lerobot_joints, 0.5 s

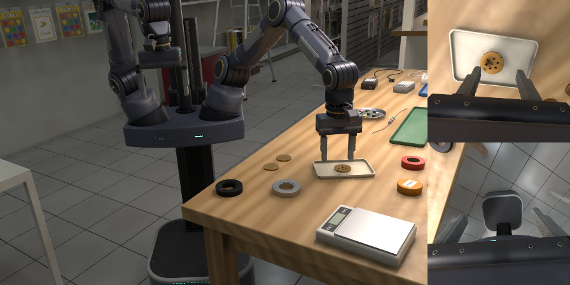R joints -43 34 -10 78 -11 80 37, 446 9 236, 0 0 -100, 0 -100 0, 110. L joints 25 41 -4 68 -17 62 -21, 525 474 41, 0 0 -100, 0 -100 0, 60. Torso joints 513. Camera 1509 205 495, -93 -6 -37, -3 100 -9
{"right_j1.pos": -43.2, "right_j2.pos": 33.7, "right_j3.pos": -10.3, "right_j4.pos": 77.8, "right_j5.pos": -11.0, "right_j6.pos": 80.5, "right_j7.pos": 36.8, "right_grip.pos": 100, "left_j1.pos": 24.5, "left_j2.pos": 41.5, "left_j3.pos": -4.2, "left_j4.pos": 67.7, "left_j5.pos": -16.8, "left_j6.pos": 62.3, "left_j7.pos": -20.6, "left_grip.pos": 55, "t1.pos": 513.0}

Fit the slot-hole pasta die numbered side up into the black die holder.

{"right_j1.pos": -43.2, "right_j2.pos": 33.8, "right_j3.pos": -10.3, "right_j4.pos": 77.7, "right_j5.pos": -11.0, "right_j6.pos": 80.5, "right_j7.pos": 36.8, "right_grip.pos": 100, "left_j1.pos": 17.0, "left_j2.pos": 30.0, "left_j3.pos": -5.6, "left_j4.pos": 90.4, "left_j5.pos": -19.6, "left_j6.pos": 53.6, "left_j7.pos": -10.8, "left_grip.pos": 55, "t1.pos": 513.0}
